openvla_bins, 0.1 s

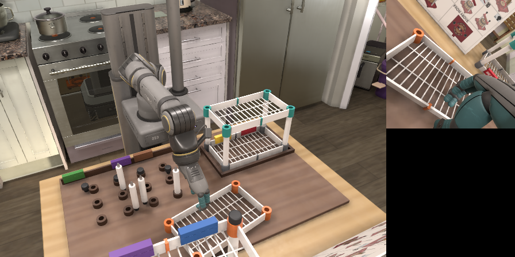R 10 177 794, -6 68 73, 41 69 -60, 30, tips 12 17 104, 19 59 105, 8 59 105. Base. Camera 663, -3 -82 -57

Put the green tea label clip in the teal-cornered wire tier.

113 118 125 126 129 127 103 128 128 128 128 128 128 128 128 128 128 128 128
